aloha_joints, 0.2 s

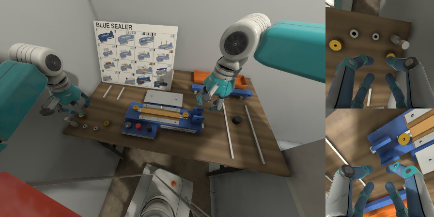R joints 50 14 -65 73 50 -85 39, 431 -50 144, 1 -2 -100, 90 43 0, 34, tips 0 -24 123, 24 0 123, 0 23 123, -23 0 123. L joints -9 8 14 106 1 -100 -42, 266 437 89, -6 14 -99, -89 44 11, 33, tips 0 23 124, 23 0 123, 0 -23 123, -23 0 123. Torso joints 652. Base. Head 20 55. Camera 144 25 455, 54 20 -82, 34 -94 0
[-0.152, 0.140, 0.243, 1.846, 0.023, -1.754, -0.730, 0.26, 0.000, 0.023, 0.124, 0.023, 0.000, 0.123, 0.000, -0.023, 0.123, -0.023, 0.000, 0.123, 0.880, 0.236, -1.129, 1.283, 0.870, -1.486, 0.679, 0.27, 0.000, -0.024, 0.123, 0.024, 0.000, 0.123, 0.000, 0.023, 0.123, -0.023, 0.000, 0.123, 0.652, 0.000, 0.000, 0.000, 0.349, 0.960]

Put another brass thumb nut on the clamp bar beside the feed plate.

[-0.153, 0.168, 0.251, 1.780, 0.041, -1.692, -0.760, 0.26, 0.000, 0.023, 0.124, 0.023, 0.000, 0.123, 0.000, -0.023, 0.124, -0.023, 0.000, 0.123, 0.881, 0.235, -1.130, 1.281, 0.870, -1.486, 0.679, 0.27, 0.000, -0.023, 0.123, 0.023, 0.000, 0.123, 0.000, 0.023, 0.123, -0.024, 0.000, 0.123, 0.652, 0.000, 0.000, 0.000, 0.349, 0.960]
